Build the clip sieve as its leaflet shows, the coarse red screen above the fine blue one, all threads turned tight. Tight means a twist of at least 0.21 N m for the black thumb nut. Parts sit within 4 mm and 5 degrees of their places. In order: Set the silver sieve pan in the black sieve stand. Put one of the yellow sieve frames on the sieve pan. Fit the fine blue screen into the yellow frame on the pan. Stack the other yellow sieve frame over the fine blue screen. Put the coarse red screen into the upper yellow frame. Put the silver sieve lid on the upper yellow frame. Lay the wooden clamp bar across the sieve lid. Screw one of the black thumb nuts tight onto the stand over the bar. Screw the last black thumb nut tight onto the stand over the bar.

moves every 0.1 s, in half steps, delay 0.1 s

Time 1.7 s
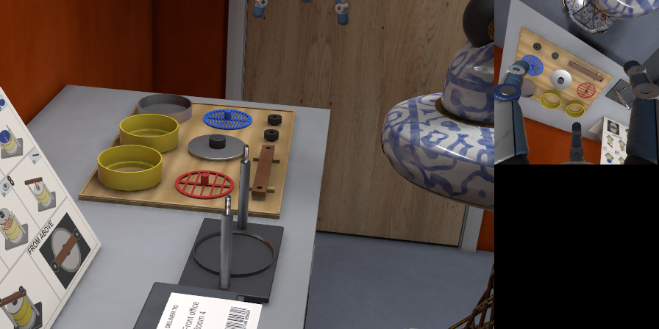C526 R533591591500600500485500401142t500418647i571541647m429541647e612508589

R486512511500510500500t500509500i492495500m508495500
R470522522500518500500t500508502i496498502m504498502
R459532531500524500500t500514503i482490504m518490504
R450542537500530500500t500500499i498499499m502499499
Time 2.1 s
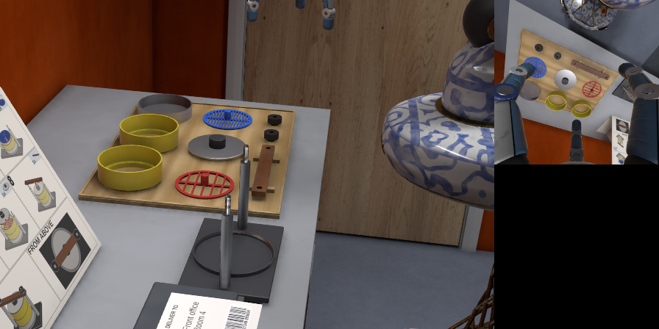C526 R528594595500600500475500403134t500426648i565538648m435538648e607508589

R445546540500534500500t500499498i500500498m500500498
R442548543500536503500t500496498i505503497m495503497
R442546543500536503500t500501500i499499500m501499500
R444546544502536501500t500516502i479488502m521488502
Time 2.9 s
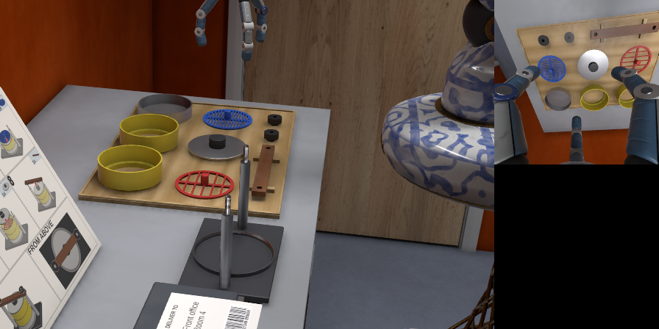C526 R504615613501600500429500429119t500431647i558534647m442534647e577518596

R442548543502536501500
R442546543500534500500
R443546542499534502500
R444546544500536503500
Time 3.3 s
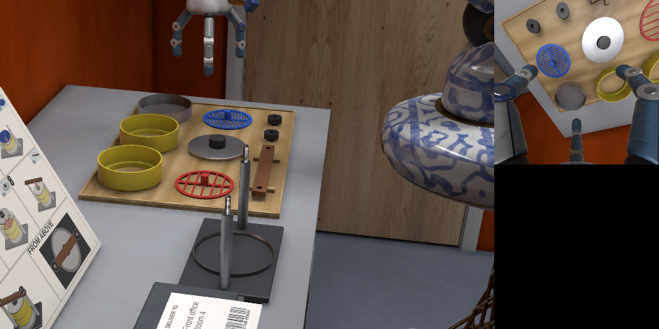C526 R491626623501600499413501451125t500430647i561535647m439535647e563529600

R442546543500536503500
R442546543502536501500
R443546542502534501500
R447544540500532503500
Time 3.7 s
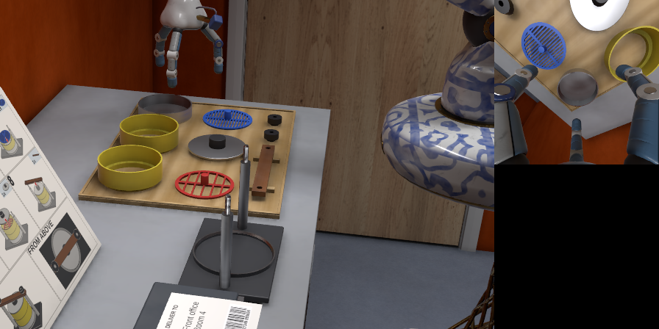C526 R478636633501600500403501476125t500430647i561535647m439535647e550543604

R454538535500528503500
R467526525500520503500
R480514515502512501500
R491504505502506501500
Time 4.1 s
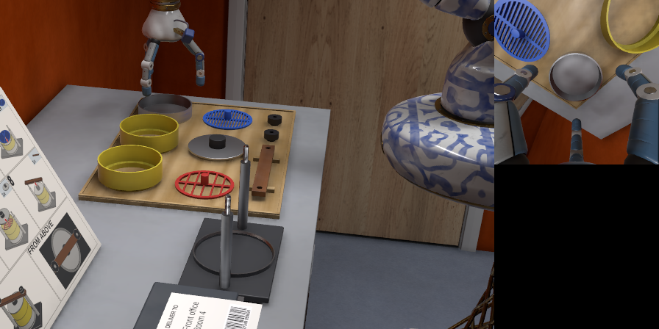C526 R470644639501600500400501494125t500430647i561535647m439535647e542558609

R496500502
hold
R500500500
hold
R500506500
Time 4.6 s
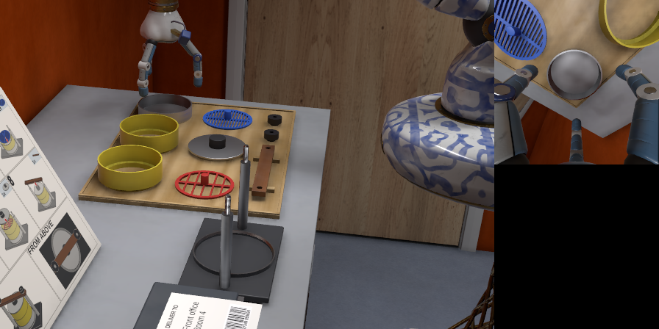C526 R469644640500600500400500496125t500430647i561535647m439535647e542560610

R502516501
R502532501
R502544501499500502500
R500544503
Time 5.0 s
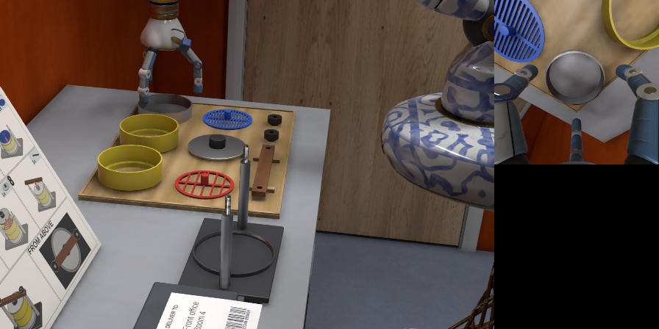C526 R469650640500600500400500496125t500430647i561535647m439535647e541562610

R500540503
R500532500
R500520500
R501510498
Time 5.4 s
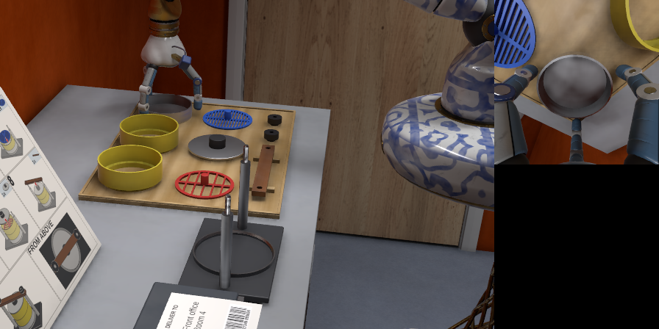C526 R469658640500600500400500496125t500430647i561535647m439535647e540566611

hold
hold
Rt500503500i498499500m502499500
Rt500509500i493496500m507496500
Rt500512500i490494500m510494500
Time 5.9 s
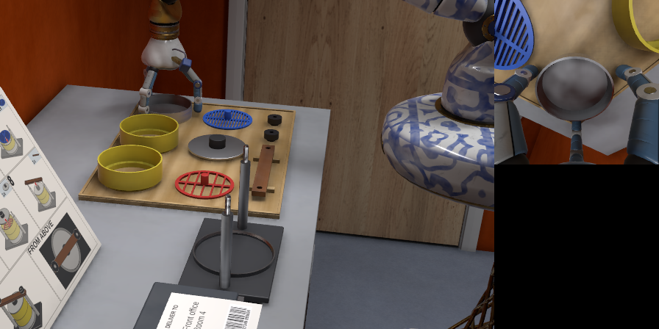C526 R469658640500600500400500496123t500431647i560535647m440535647e540566611

Rt500503500i499499500m501499500
Rt500500501i497498501m503498501
Rt500502501i493496502m507496502
Rt500508500i488493501m512493501
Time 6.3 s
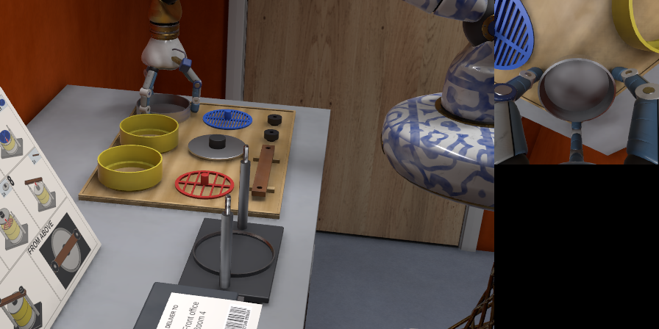C526 R469658640499600500400499496111t500437648i555532647m445532647e540566611

Rt500509499i488494500m512494500
R502500501i489494500m511494500
Rt500508500
hold
R500496500
R500486500
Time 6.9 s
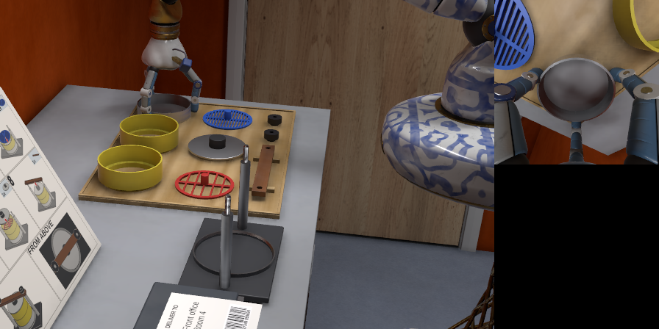C526 R469658640499600500400499496106t500438647i553530647m447530647e540566611

R501474496
R506456477500496500500
R512440456500492500500
R520440431500486500500
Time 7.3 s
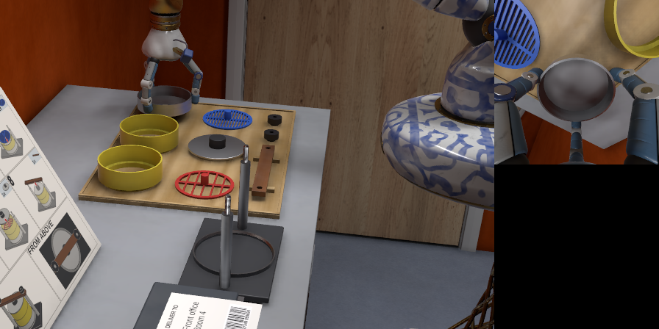C526 R470651637499600500400499494106t500438647i553530647m447530647e541562609

R525448415501484498500
R526452408501484498500
R526452408498482499500
R525452409498482499500
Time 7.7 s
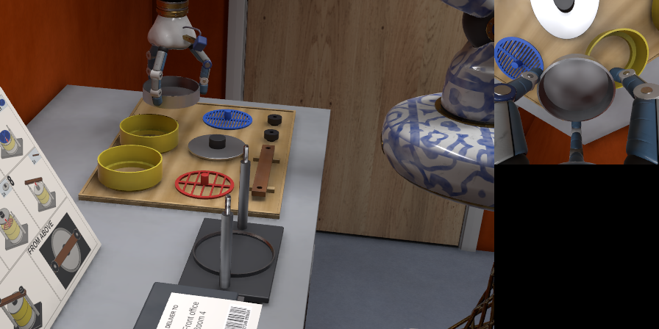C526 R475640618499600500402499482106t500438647i553530647m447530647e547546599

R525454409500484497500
R527452406500482497500e532460451
R526452408500482500500
R526454408500484500500
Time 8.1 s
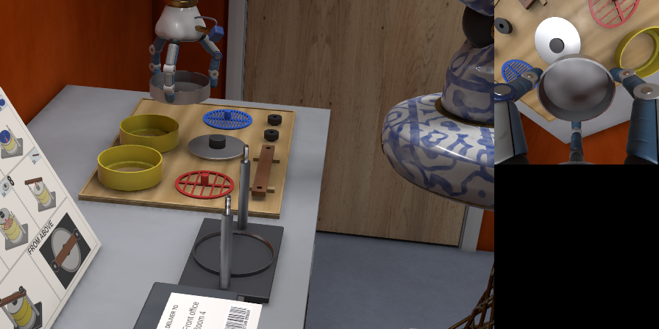C526 R481630598500600500405500469106t500438647i553530647m447530647e554536589

R526456408498484499500
R527460406498482499500
R525464405498482499500
R527472403500482500500
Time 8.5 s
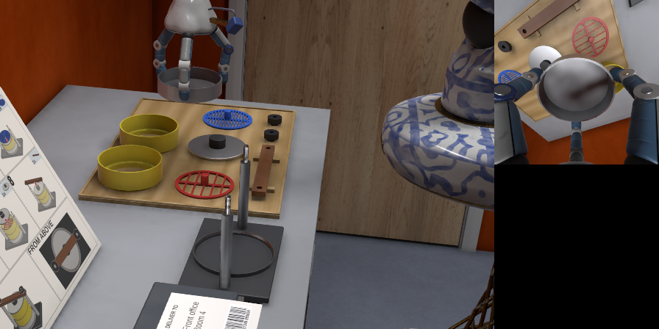C526 R486621577499600500410499457106t500438647i553530647m447530647e562529581

R526480401500482500500
R528488399498484499500
R528494399498484499500
R528498399500482500500
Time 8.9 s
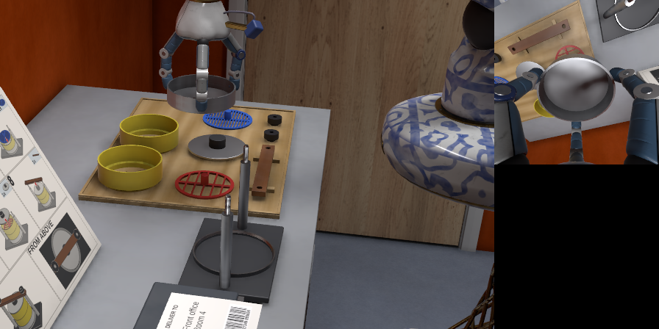C526 R492617555500600499416499445106t500438647i553530647m447530647e566526574

R529498400500482500500
R528498399498484499500
R528500399498484499500
R528500399500482500500
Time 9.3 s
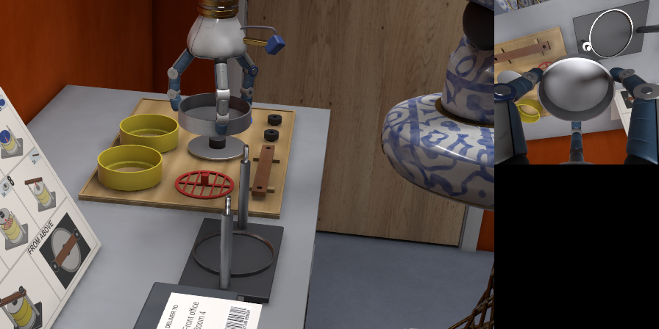C526 R498617532500600500424500435106t500438647i553530647m447530647e568527566

R528498402500482500500
R526498408498484499500
R523500418497486500500
R517500441499490502500
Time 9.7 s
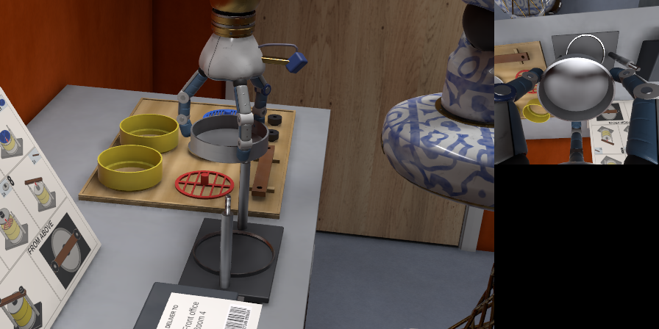C526 R504617511500600500433500425106t500438647i553530647m447530647e568531557

R510498465
R505498484500498500500
hold
hold
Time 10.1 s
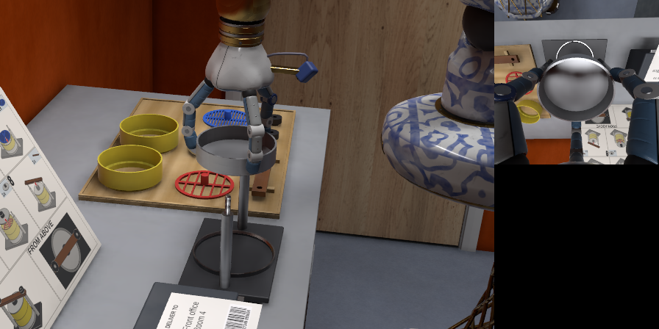C526 R506617504500600500436500423106t500438647i553530647m447530647e568534553

hold
hold
R500506503
R500518503
R502534504500498500500
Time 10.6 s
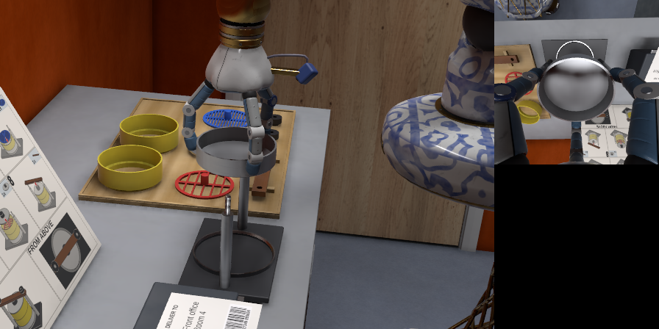C526 R506618504500600500436500423106t500438647i553530647m447530647e568534553

R505550504
R506568505
R505582504
R500586503i489495500m511495500
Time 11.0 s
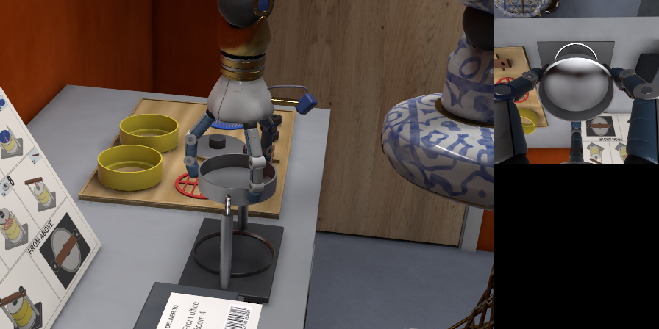C526 R507631505500600500437500423106t500438647i553530647m447530647e566536552

R502584501e482532481
R502572501e487530482
R500558500e487526487
R500540500e489518491
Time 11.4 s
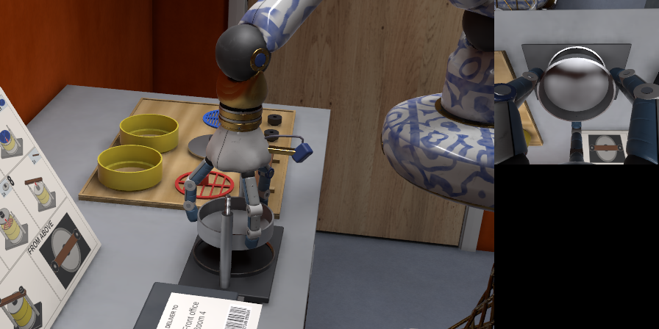C526 R507649505500600500437500423106t500439647i553530647m447530647e562543548

R502522501e494510495
R503508500e497504497
hold
R500498500
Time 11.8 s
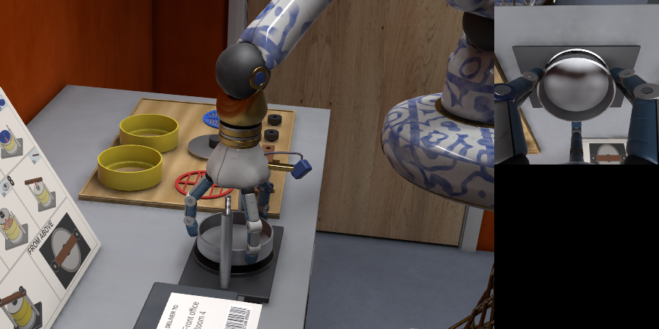C526 R507653505500600500437500423106t500439647i553530647m447530647e561546547

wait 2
R500502500498500499500
R500508500
R500512500
R500514500
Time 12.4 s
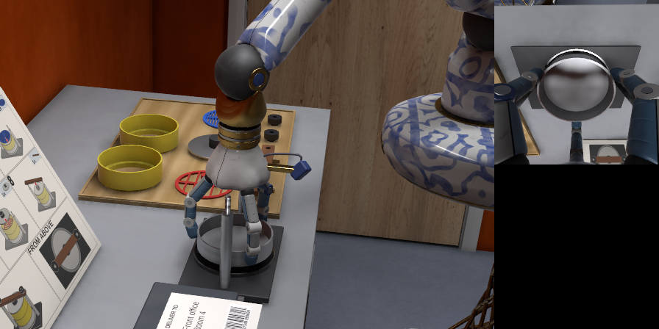C526 R507654505500600499437500422106t500439647i553530647m447530647e560546547

R500512500
R500510500
hold
R502500501
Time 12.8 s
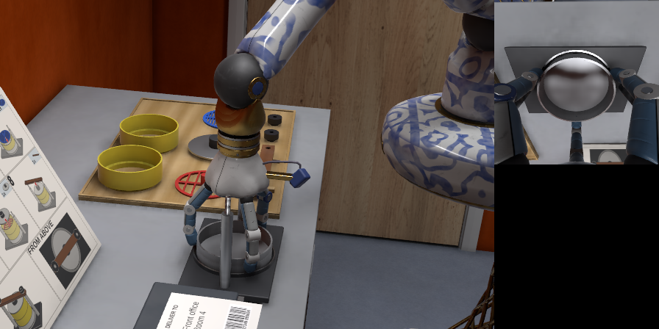C526 R507657505500600499437500423106t500439647i553530647m447530647e559548546

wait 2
R500500500t500506500i492496500m508496500
Rt500502500i497499500m503499500
Rt500499500i501500500m499500500
Rt500499500i501501500m499501500
Rt500498500i502501500m498501500
Rt500497500i502501500m498501500
Rt500494500i505503500m495503500
Ri504502500m496502500
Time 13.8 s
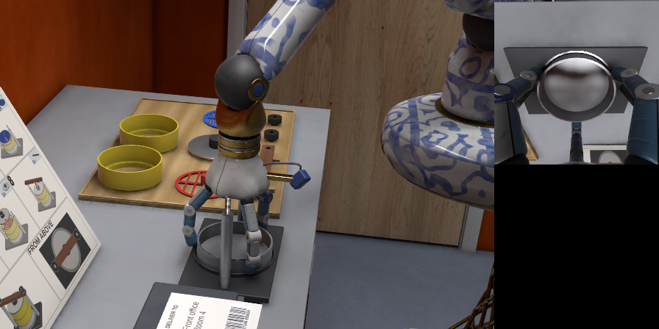C526 R507658505500600499437500423112t500436647i555532647m445532647e559548546

Ri503502500m497502500
hold
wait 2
R500498500
R500488500
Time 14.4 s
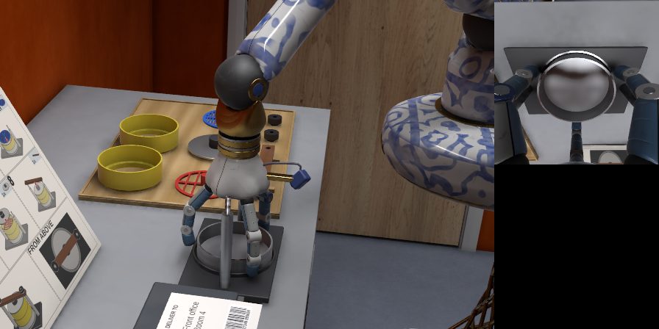C526 R507658505500600499437500423121t500431647i559534647m441534647e559548546

R500472500
R500448500
R499426502t500498500i502501500m498501500
R500410503
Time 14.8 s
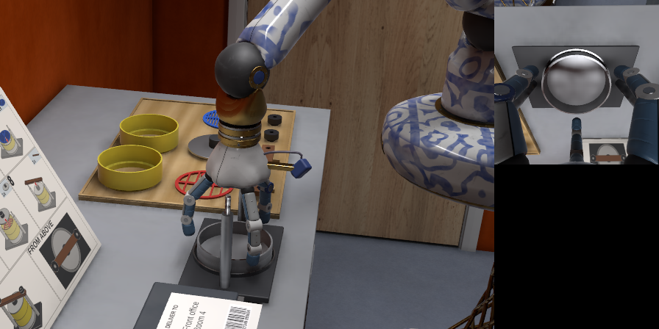C526 R507651505500600499437500423121t500431647i559534647m441534647e561545548

R499400502
R496396505
R490404512
R470432537
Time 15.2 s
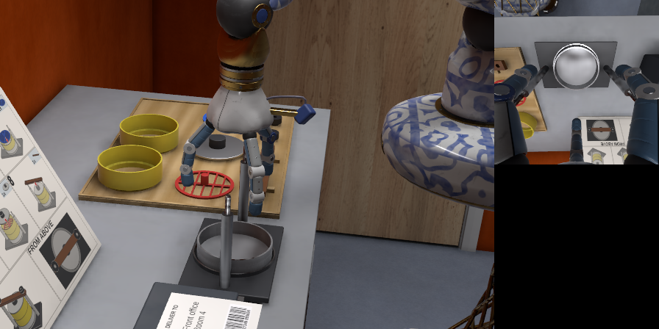C526 R506630505500600499437499422125t500429647i561535647m439535647e566536552

R448462564
R437488578501498498500
R437504581
R439520579502500501500
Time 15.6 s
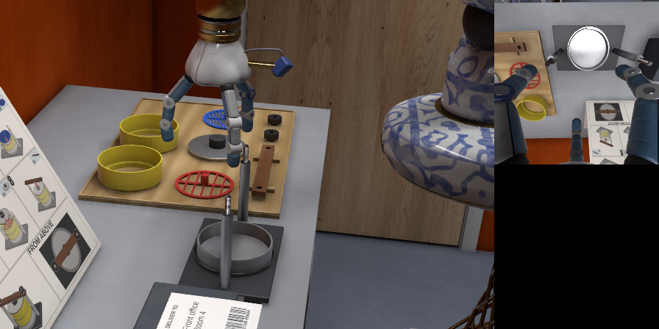C526 R497620518501600499437500422125t500429647i561535647m439535647e563534559

R437528578
R440538575
R442544572
R442548572
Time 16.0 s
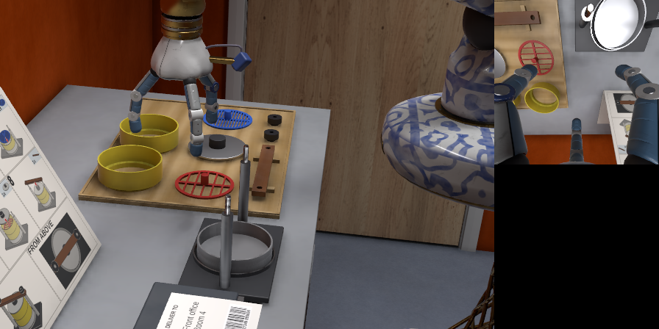C526 R483626535501600500437500422125t500429647i561535647m439535647e555540565

R444548573
R444548573
R443548570
R447544565
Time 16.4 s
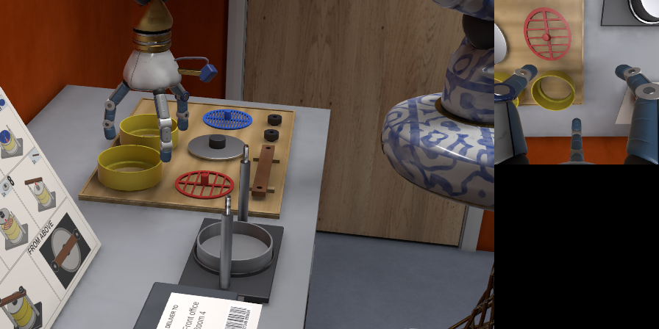C526 R471636551501600500437500422125t500429647i561535647m439535647e546550571

R455538559
R469528542
R480518525
hold
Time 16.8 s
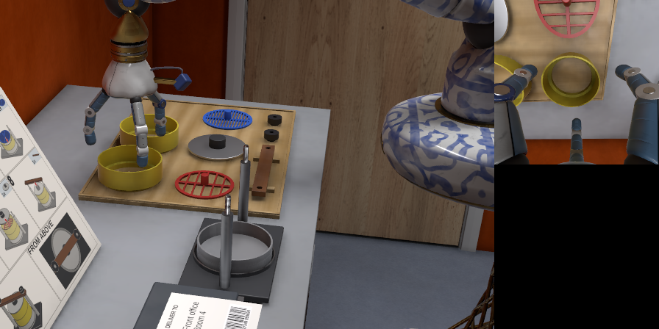C526 R461645563501600500438500422125t500429647i561535647m439535647e539563577

R497500503
R500498500
hold
R500502500
R502510501
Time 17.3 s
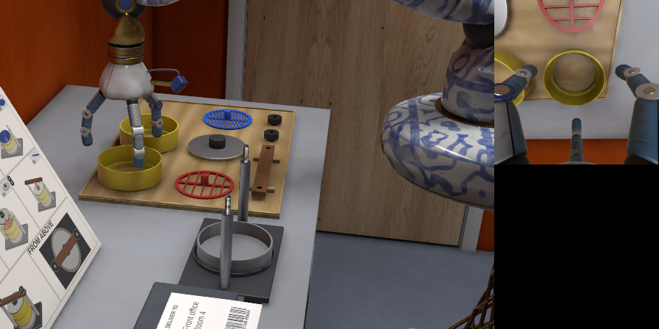C526 R460646565500600500438500422125t500429647i561535647m439535647e538564577

R503520503
R502532501
R502542501
R502538501
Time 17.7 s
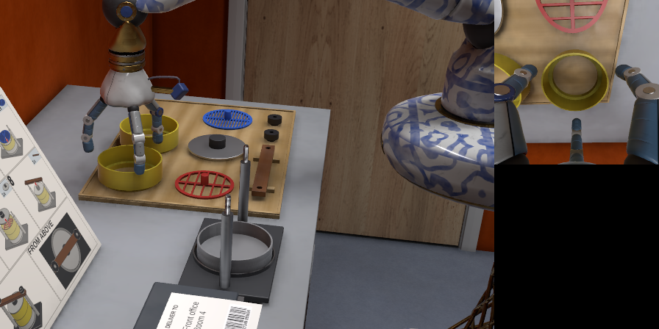C526 R460650565500600500438500422125t500429647i561535647m439535647e538566577

R500526500
R500512500
hold
hold
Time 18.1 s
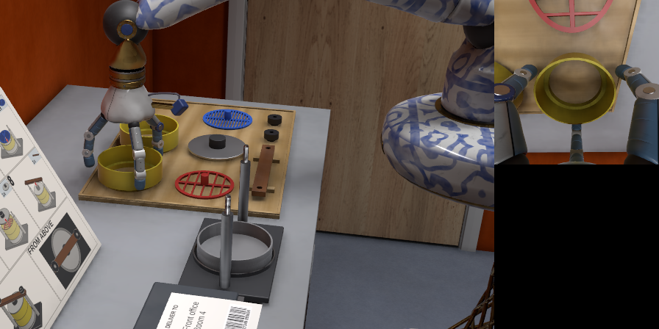C526 R460657565500600500438500422125t500429647i561535647m439535647e537568577

Rt500504500i499499500m501499500
Rt500510500i494497500m506496500
Rt500512500i491495500m509495500
Ri491495500m509495500
Rt500498500i498499500m502499500
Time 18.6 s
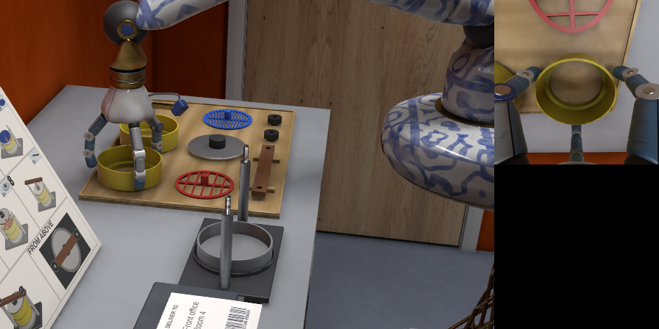C526 R461657565500600500438500422112t500437647i556532647m444532647e537568577

Rt500501501i495497501m505497501
Rt500505501i490495501m510494501
hold
Rt500509500i488494500m513494500
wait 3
R500488500
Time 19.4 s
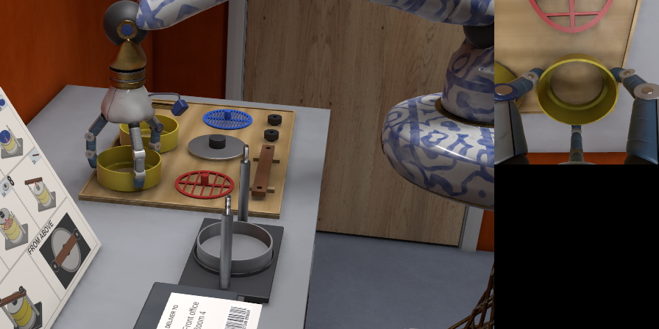C526 R461657565500600500438500422106t500439647i554530647m447530647e537568577

R503472497i488493500
R510452488
R521434474500498500500
R534428458
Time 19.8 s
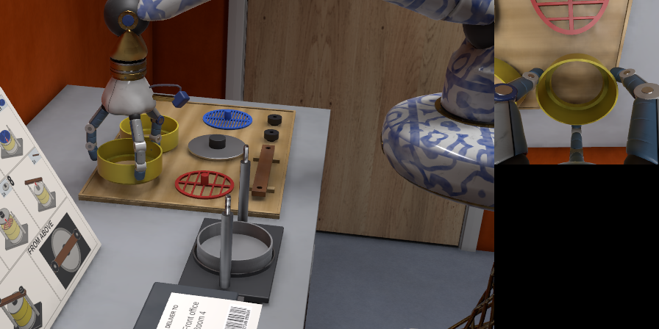C526 R461651564500600500437500422106t500439647i554530647m447530647e538564577

R544428443500500500500
R547430438e542438467
R547432438i487495500
R549434437
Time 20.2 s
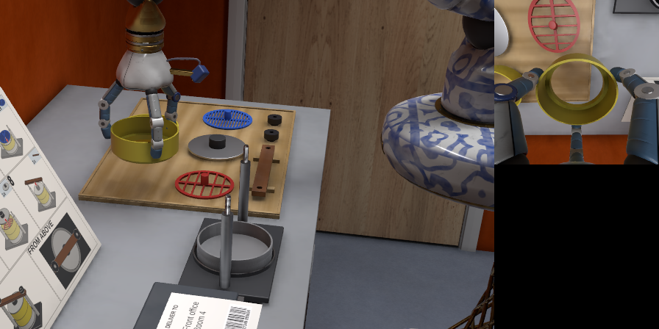C526 R470635552499600500438499422106t500439647i554530647m447530647e546550572

R550436435
R553444432
R555454429
R559466424
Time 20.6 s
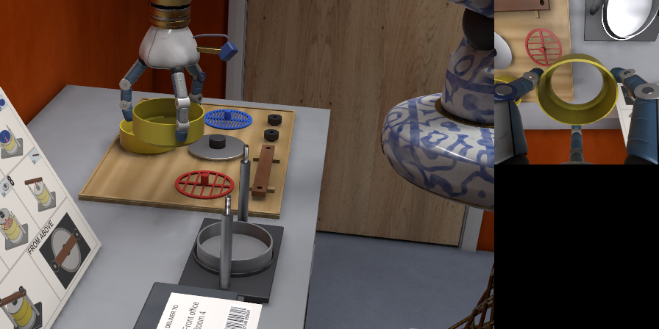C526 R481621538499600500438500422106t500439647i553531647m447530647e556539566

R561476421
R563488419
R563496419
R558498426
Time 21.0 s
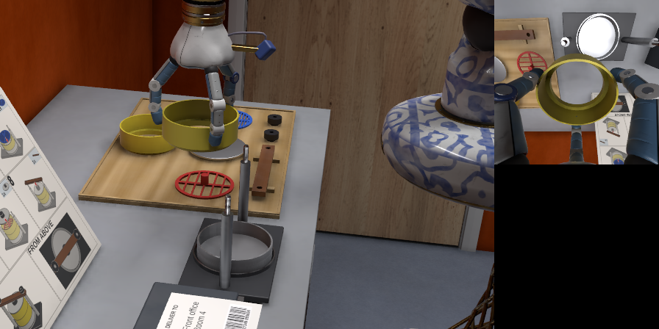C526 R494616520499600500438500422106t500439647i553531647m447530647e564534559

R550498435
R536500452
R521500474
R509500489
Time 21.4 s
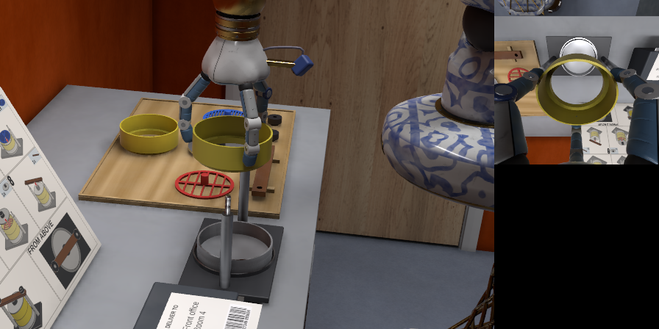C526 R505616506500600500438500422106t500439647i553531647m447530647e568533554

R503498497
hold
hold
R502510501
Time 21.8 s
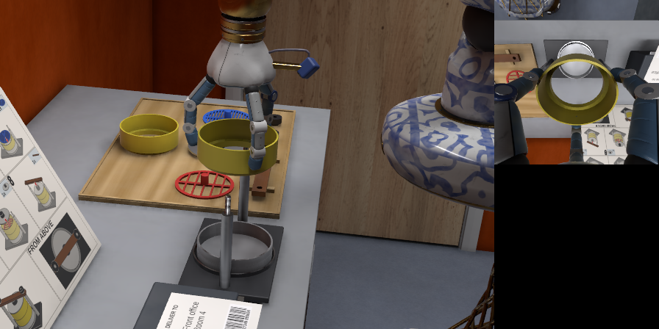C526 R506616505500600500438500422106t500439647i553531647m447530647e569533553

R502526501
R502550504
R502572504
R502590504
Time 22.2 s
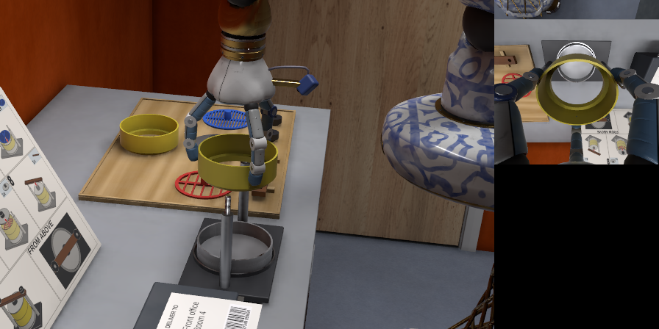C526 R507624505500600500438500422106t500439647i553531647m447530647e568534553

R502596501
R502586501
R502564501
R502542501
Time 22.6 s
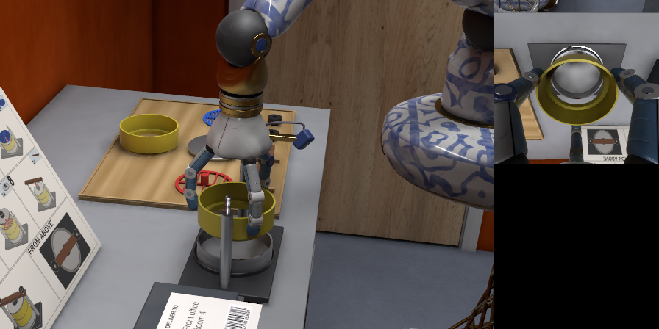C526 R507644505500600500438500422106t500439647i553531647m447530647e563541550

R500528500
R500520500
R499514502
hold
